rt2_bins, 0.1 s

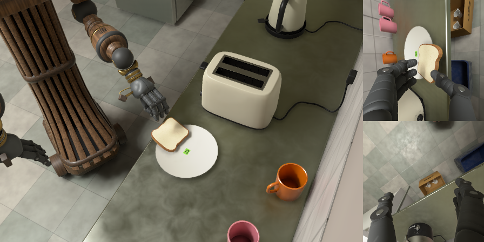R 699 -237 254, 0 0 -100, 0 100 0, 126, tips 0 -75 145, 23 74 147, 0 74 147, -23 74 147. L 628 227 80, 78 9 -62, -59 -21 -78, 28, tips 0 24 144, 23 -22 146, 0 -21 146, -23 -22 146. Camera 1395 -89 1150, -52 28 -80, 53 85 -5

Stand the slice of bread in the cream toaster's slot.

0 128 128 128 128 128 128 0 128 128 128 128 128 128 128 128 128 128 128 128 126 128 120 136 124 121 198 128 128 128 128 128 128 128 128 128 128 128 128
